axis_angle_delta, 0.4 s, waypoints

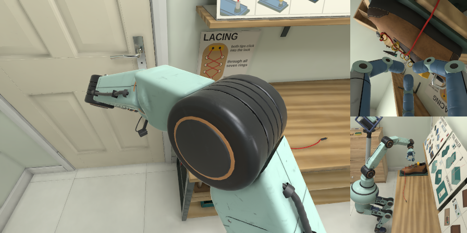R 450 144 938, 5 -88 -47, 100 4 3, 17, tips 0 -17 133, 14 8 132, -14 8 133. Base. Head -5 46. Camera 91 203 1305, 70 -6 -72, -8 -100 0

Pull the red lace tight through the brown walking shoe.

position: 0.0 -0.6 -1.2; rotation: -0.61 -0.43 -0.66 0.4; gripper: 1.6; thumb: 0.0 0.0 0.0; index: 0.0 0.1 0.0; middle: 0.0 0.1 0.0
base: 0.1 0.0 0.0
head: -0.1 0.0
